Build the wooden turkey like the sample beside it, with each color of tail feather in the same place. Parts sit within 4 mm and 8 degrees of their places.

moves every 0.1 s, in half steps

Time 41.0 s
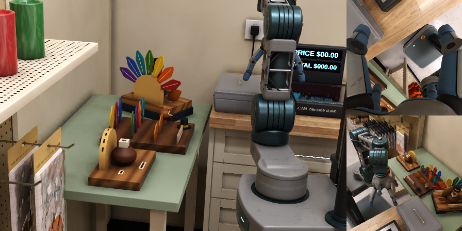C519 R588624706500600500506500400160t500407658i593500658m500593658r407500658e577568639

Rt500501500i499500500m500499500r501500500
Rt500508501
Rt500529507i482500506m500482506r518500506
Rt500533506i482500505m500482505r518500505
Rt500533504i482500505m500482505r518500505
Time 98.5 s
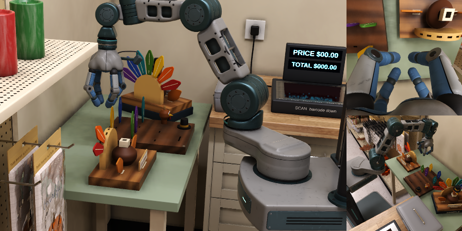C519 R453638668497599489419491442029t500476657i524500658m500524658r476500657e521564649

R510530601490502508500
R513532598490502508500
R516528584492500509500
R512526569492500509500
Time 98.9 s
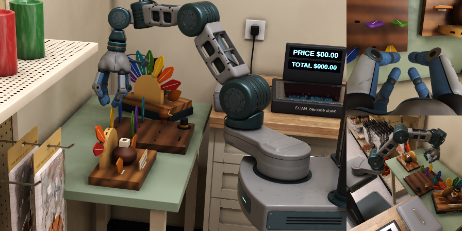C519 R456644687491598483419483443029t500476657i524500658m500524658r476500657e521571662

R511524553495502507500
R507522540497502504500
R504512523
R501502506500500502500
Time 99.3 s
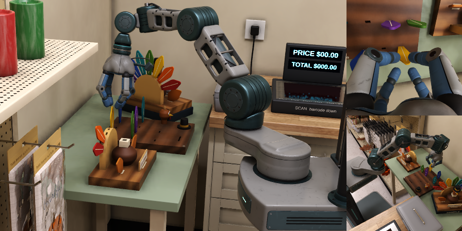C519 R457648694488597481419479444029t500476657i524500658m500524658r476500657e521576669

hold
R500498500500500500500
hold
hold
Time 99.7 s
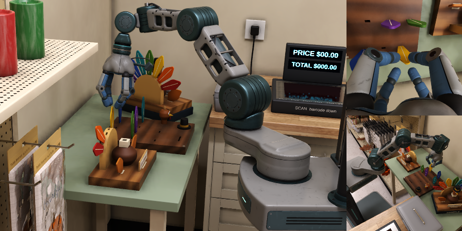C519 R457648694488597481420479444029t500476657i524500658m500524658r476500657e520576669

R498512498t500505500i494500500m500494500r505500500
R497526495
R497534493t500505500m500494500
R497534493t500505500i494500500m500494500r505500500
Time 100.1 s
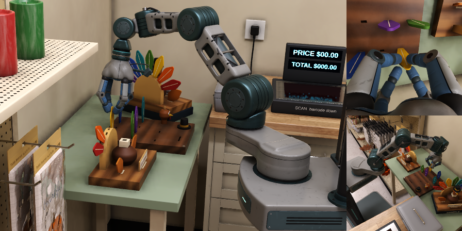C519 R457653693488597480420479444019t500481658i519500658m500519658r481500657e521576669

R497532491t500505500i494500500m500494500r505500500e504504501
R497528493t500505500i494500500m500494500r505500500
R498516498t500505500i494500500m500494500r505500500
Ri499500499m500499499r505500500
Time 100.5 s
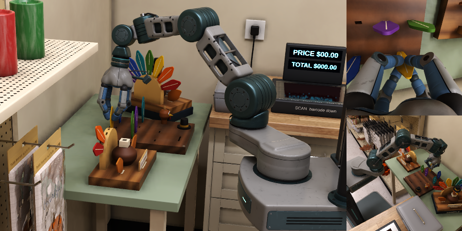C519 R456658692488597481419479445009t500486658i514500659m500514659r485500658e521576669

Rt500505497i491500495m500491495r508500496
R500498500500498500500t500509493i483500489m500482489r516500490
R498484500t500514491i477500485m500476485r522500485
R498470498t500513492i478500487r520500487
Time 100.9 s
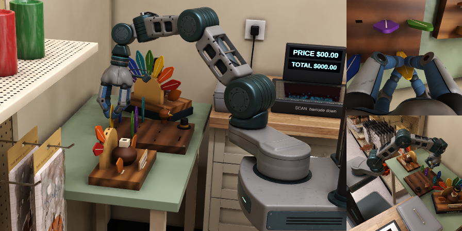C519 R456656692488597481420479444005t500488656i512500656m500512657r488500656e521576669

R499460494
R499456486502500500500m500478487
R495454459506502499500t500512494
R491452425510502500500
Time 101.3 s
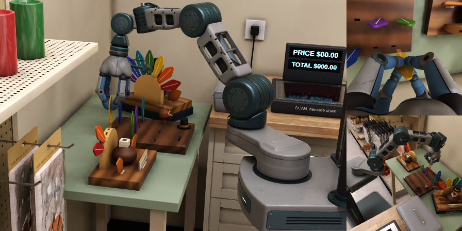C519 R455646686488598484419481444005t500488656i512500657m500512657r488500656e522572665

R488450405512500500500
R487452400512500500500
R488456398512500500500
R488458394512502500500
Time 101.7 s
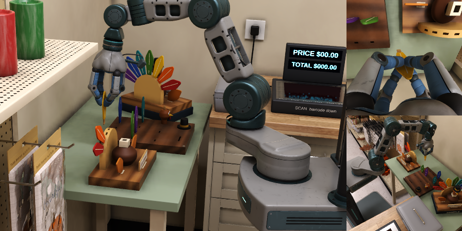C519 R452637665487599493419485443005t500488656i512500657m500512657r488500656e527562649

R493460393514502500500
R495464391514500499500
R497468390515500497500
R501472391515500495500
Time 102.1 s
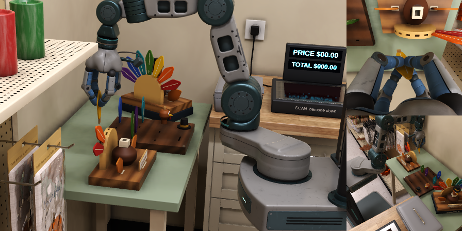C519 R451629642488599503419492442005t500488656i512500657m500512657r488500656e531557634

R509478392518500491500
R516486397518502489500
R521498416518502489500
R522506443514502488500
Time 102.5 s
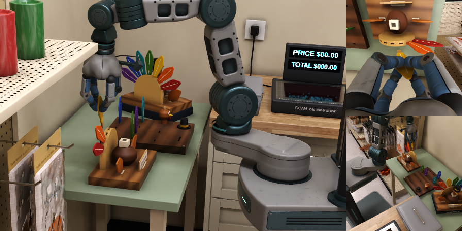C519 R455627622495599516418505442005t500488656i512500657m500512657r488500656e528556620

R515506474
R505504493
R502502502502500498500
hold
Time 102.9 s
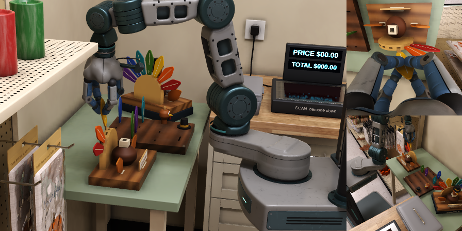C519 R457627621497598518418508443005t500488656i512500657m500512657r488500656e527556616

hold
R500502502498500502500
R500504502496500501500
R501506504
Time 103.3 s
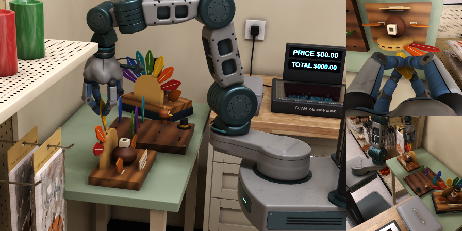C519 R457628621497598517418507443005t500488656i512500657m500512657r488500656e527556617

R501508504498500500500
R500510502e503502515
R499510504
R501516508
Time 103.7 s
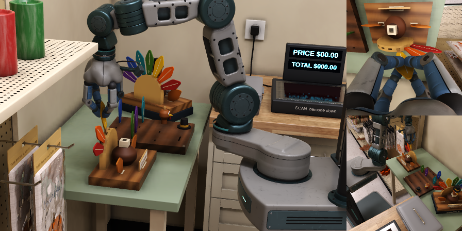C519 R457630622497599516418507443005t500488656i512500657m500512657r488500656e527556619

R503522509
R502526511
R502524511
R501514506
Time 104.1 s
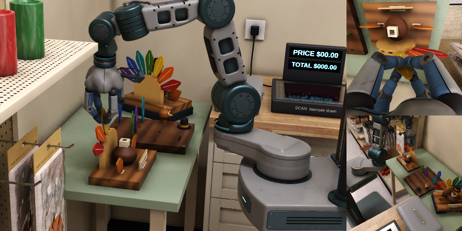C519 R457636624497599516418507443005t500488656i512500657m500512657r488500656e528556621

R500504502
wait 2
R500500500t500506497i489500494m501489494r510500494
R500498500t500500501i501500500m500499500r500500499
Rt500498500i502500500m500502500r498500500
R500494500t500496500i504500500m500504500r496500500
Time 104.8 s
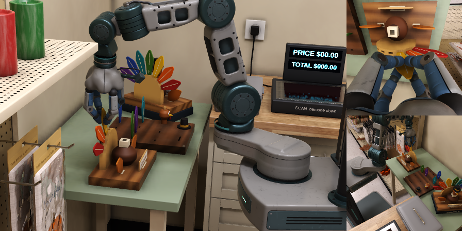C519 R457635624497599516418507443008t500487657i514500657m500514658r486500657e528556621

R501482496t500490499i510500499m500510499r491500500
R501470496t500489500i511500500m500511499r490500500
R501464504500500502500t500492501m500509500
R503466517499500504500t500497501i504500501m500504500r497500501
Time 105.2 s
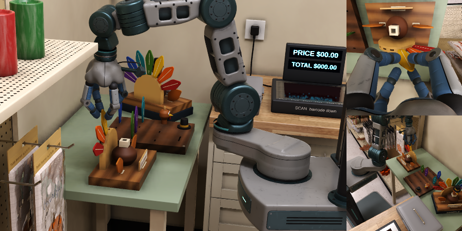C519 R457631623497599516418507443026t500477656i522500657m500523657r478500657e529556621

R504470533501498506500m500500501
R506474548501498508500i499500500
R508472570500498510500i499500500
R512472592498498512500
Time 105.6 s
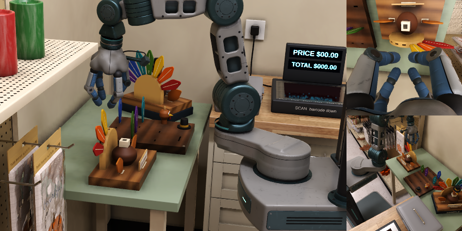C519 R458624631491598516419502442029t500476657i525500657m500524658r476500658e534555625

R518482605498498512500
R526498606496500509500
R534526597493500503500
R538550586491500494500
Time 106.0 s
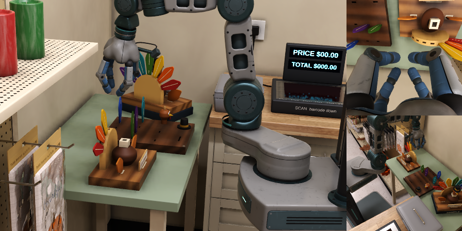C519 R463624656484598513419495441029t500476657i524500657m500524658r476500658e544554634

R536564582488500488500
R532568583488500486500
R529566586489500484500
R524562583490500486500e464526557
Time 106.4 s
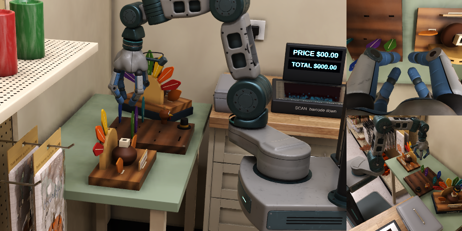C519 R470636671493600505419498441029t500476657i524500657m500524658r476500658e539557644

R515556562492500490500
R508546538495500495500
R501524514
R500508502
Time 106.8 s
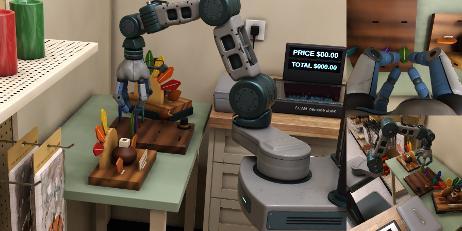C519 R473647682500600499419500441029t500476657i524500657m500524658r476500658e534561651

R502500500
hold
R500502500t500504500i495500500m500494500r505500500
R500512500
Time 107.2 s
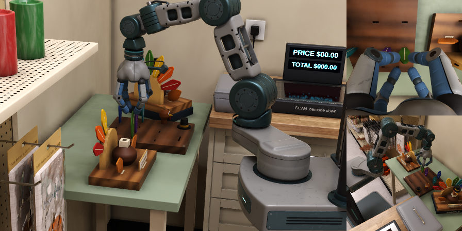C519 R473647682500600500419500441028t500476657i523500657m500523658r477500658e535561651

R500524500t500505500i495500500m500494500r506500500
R500532498t500505500i495500500m500494500r506500500
R500536498t500505500i495500500m500494500r506500500
R500534500t500505500i495500500m500494500r506500500
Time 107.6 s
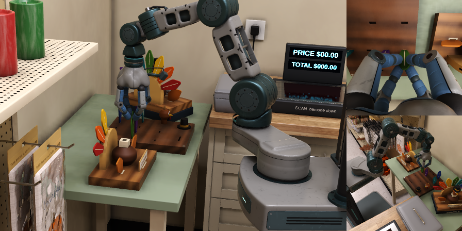C519 R473654682500600500419500441014t500483657i517500658m500516658r484500658e533562652

R500528500t500505500i495500500m500494500r506500500
R500516500t500501500i499500499m500498499r501500499
Rt500505497i491500495m500490494r509500495
Rt500510494i483500490m500482489r517500489
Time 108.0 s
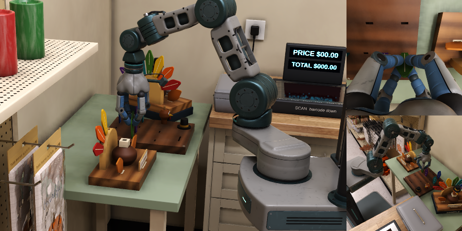C519 R473658682500600500419500441008t500485657i515500657m500513658r487500658e532562653

R500498500t500514492i478500487m500477486r522500486
R500486500
R500474500t500511493m500479487r520500488
R500464498
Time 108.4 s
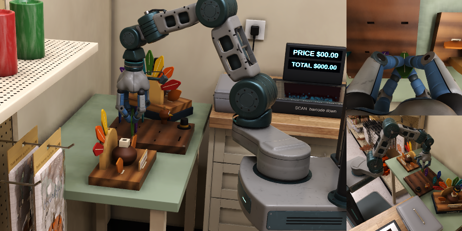C519 R473655682500600500419500441005t500487656i513500656m500511657r489500656e533562652

R499460494
R492456474
R482452450
R475444433
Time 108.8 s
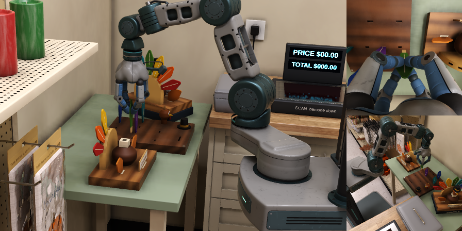C519 R472646677499600500419500441005t500487655i513500656m500511657r489500656e535559648

R474440426500502498500
R473440422500502500500
R472442420
R474446418498500500500
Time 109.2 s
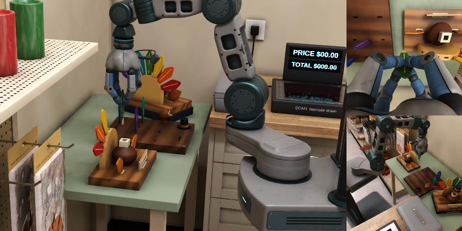C519 R466633661499600501418500442005t500487655i513500656m500511657r489500656e535557640

R475454414
R475466410
R477478413e486500475
R482490428500502498500
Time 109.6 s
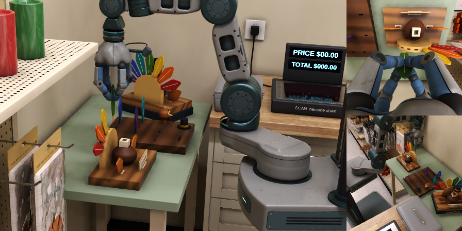C519 R461625642500600500418500442005t500487655i513500656m500511657r489500656e532556633

R488498451
R494500475
R499500492
hold
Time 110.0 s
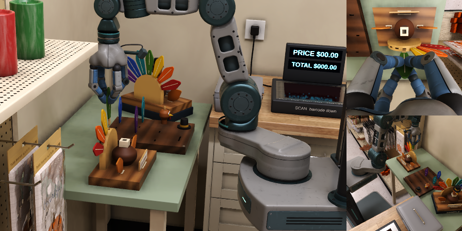C519 R459625635500600500418501443005t500487655i513500656m500511657r489500656e531556631

hold
R500504502497500504500
R500508502495500505500
R502512502
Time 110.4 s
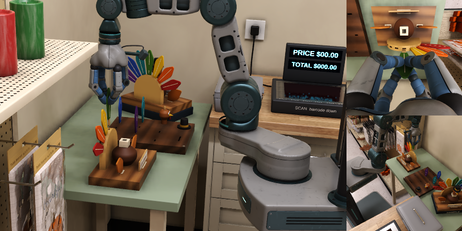C519 R459625635498600499418498443005t500487655i513500656m500511657r489500656e532556632

R500514500
R500520500
R502526500
R500528500
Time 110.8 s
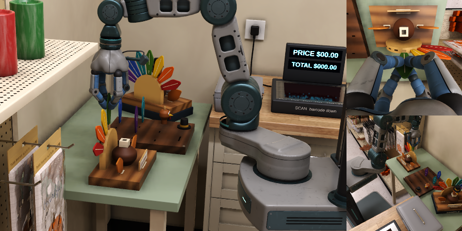C519 R459630635498600498418497443005t500487655i513500656m500511657r489500656e532556632

R500526500
R500516500t500510495m500478486
hold
hold
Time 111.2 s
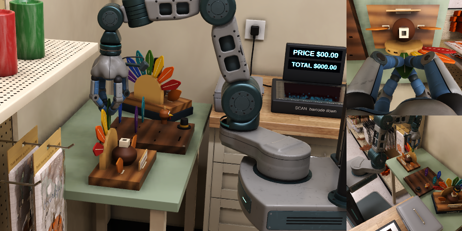C519 R459633635498600498418497443005t500487656i513500656m500511657r489500656e532556632

Rt500505498i490500495m500489494r510500495
R500498500t500500499i499500500m500501500r499500500
Rt500498500i502500500m500502500r498500500
R498496500t500496500i504500500m500504500r496500500
R500482500t500491501i509500500m500511500r490500500
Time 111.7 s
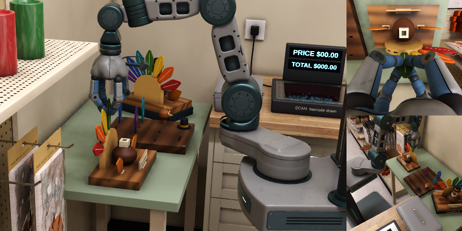C519 R459633635498600498418497443010t500485656i515500657m500514658r486500657e532556632

R502468502t500489501i510500500m500512499r489500500
R502458502t500492501
R501456506502500500500t500498501i504500501m500504500r496500501
R502460521504500501500i501500501m500500501
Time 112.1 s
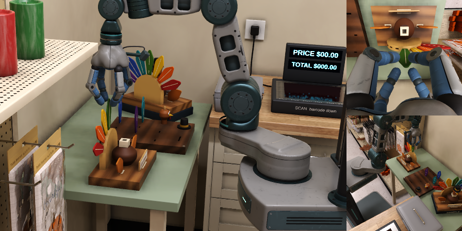C519 R459625636498600499418497443031t500475657i524500657m500525657r476500657e533556632

R507468540506500501500
R513488565508500499500i499500500
R516508584512500500500
R520524595512500500500
